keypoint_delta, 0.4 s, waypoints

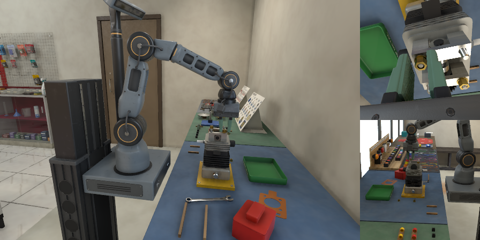R 183 225 757, 0 100 -1, -97 0 23, 20. Base. Camera 456, 0 25 97, 100 -1 0

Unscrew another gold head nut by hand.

R500500500475500496524500505 B500500500
